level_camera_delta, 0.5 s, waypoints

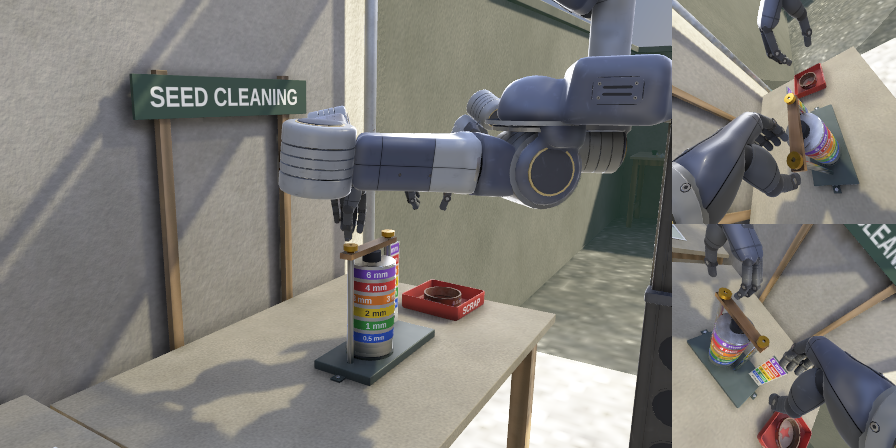R 208 230 1264, -1 100 0, -97 -1 25, 45, tips 15 17 124, 21 76 126, 4 77 125, -12 77 121, -28 79 109. L 33 256 1114, -1 100 0, -28 0 -96, 53, tips 15 -12 124, 21 -79 126, 3 -80 125, -13 -78 122, -28 -82 109. Base. Camera 561, 0 21 98, 100 0 0

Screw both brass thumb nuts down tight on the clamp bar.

R584498524500492499501t499499500i499500500m500500500r500499500l500500500 L505475436499471499499t500500500i500500500m500500500r500498500l500499500 B500500500
